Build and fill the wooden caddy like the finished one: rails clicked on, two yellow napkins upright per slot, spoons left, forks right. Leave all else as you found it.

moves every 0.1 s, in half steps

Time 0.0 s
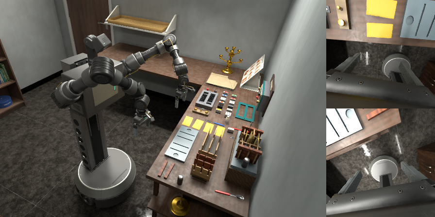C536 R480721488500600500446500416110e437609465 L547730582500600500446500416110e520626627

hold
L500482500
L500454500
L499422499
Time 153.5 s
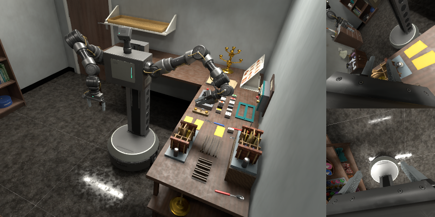C536 R392730555500600500407500538110e361618593 L571700543424562519565571527034e572628586

L586554520428506500500
L587556516427504493500
L590560516428504488500
L594562518430502481500
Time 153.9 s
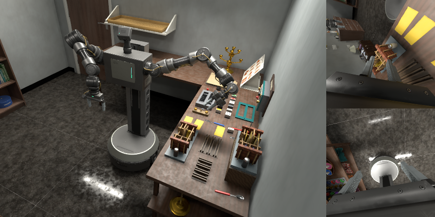C536 R392730554500600500407500538110e361618593 L590711546428568488569571488034e581637601

L599564519431500474500
L606568524433498467500
L608568529437498463500
L611570535443498458500
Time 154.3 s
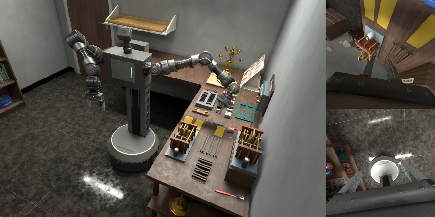C536 R392730554500600500407500538110e361618593 L611725551444569455582541461034e587649615

L611574541447496453500
L601580545456494454500
L584590542467494460500
L552602528482496473500
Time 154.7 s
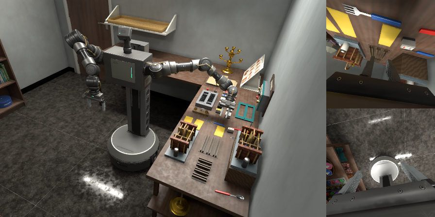C536 R392730555500600500407500538110e361618593 L630743560466567434590503457034e590665626

L522608512493498487500
L504590502e503564503
L500562500
L497528503
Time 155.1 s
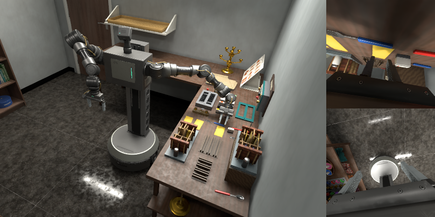C536 R392730554500600500407500538110e361618593 L631759560468566432590500457034e591679627

L500510503
hold
hold
hold
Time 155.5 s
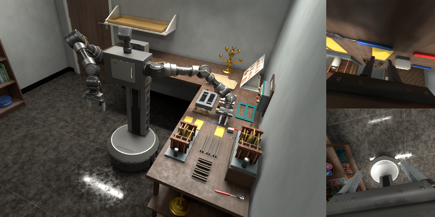C536 R392730554500600500407500538110e361618593 L631760560468567433590500457034e591680627

L500512500
L501524499
L502530496501500499500
L502526496
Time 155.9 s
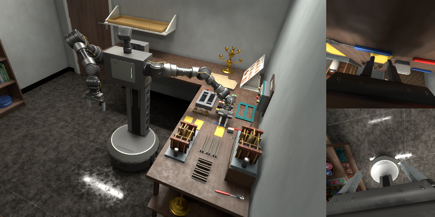C536 R392730554500600500407500538110e361618593 L631764560468567433590500457034e591684625

L499514499
hold
hold
hold
hold
